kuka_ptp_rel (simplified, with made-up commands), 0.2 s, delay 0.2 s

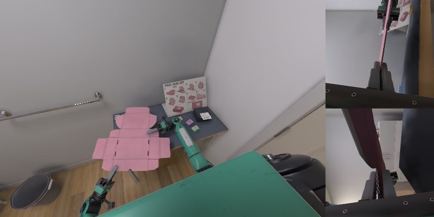R joints 12 4 -2 78 -89 90 -10, 540 -69 900, -2 100 -7, 16 -6 -98, 12. L joints -23 6 3 92 -50 62 -44, 405 170 852, 66 -70 27, 29 -10 -95, 2. Torso joints 763. Base. Camera 130 -26 1556, 66 -23 -72, -33 -94 0

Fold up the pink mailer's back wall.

R: PTP_REL {A1 0.01, A2 -0.06, A3 -0.08, A4 0.05, A5 -0.06, A6 -0.09, A7 0.06}
R: GRIP(0.3)
L: GRIP(0.0)
